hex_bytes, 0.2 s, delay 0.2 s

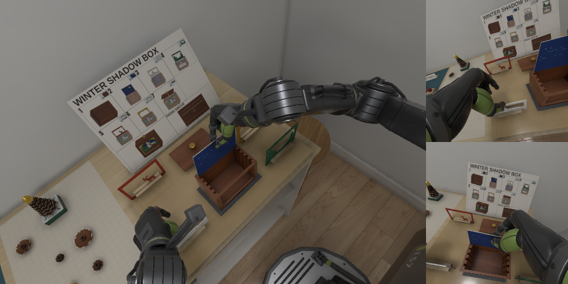R -70 507 319, -39 89 -24, -52 0 85, 0, tips 15 39 124, 17 51 125, 6 45 63, -10 42 56, -22 42 51. L -178 565 144, 16 95 27, 79 5 -61, 20, tips 15 -22 124, 15 -71 126, 6 -43 74, -10 -41 66, -21 -39 60. Base. Camera 728, -13 84 53, 99 15 0

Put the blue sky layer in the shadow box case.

7E47F78267FD7E17FFFED800800800800800800800800800800800800800800800800800800800800800CA8800800800800800800800800800800800800800800800800800800
